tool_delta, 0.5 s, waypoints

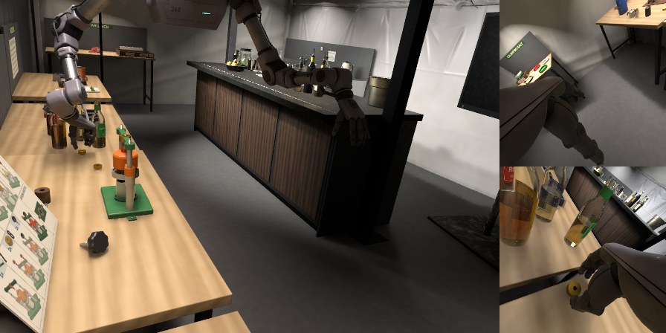R -637 506 1416, 0 100 0, 40 0 92, 42, tips 15 18 124, 23 75 125, 5 76 125, -11 40 66, -27 38 59. L 379 317 1253, 0 100 0, -45 0 89, 96, tips 15 12 123, 26 -105 124, 5 -106 125, -16 -106 122, -40 -102 103. Base. Camera 548, 4 35 94, 99 -11 0

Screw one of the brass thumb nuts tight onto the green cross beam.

R499498526500500500501t500500500i500500499m500500500r500500500l500500499 L499500499 B500500500
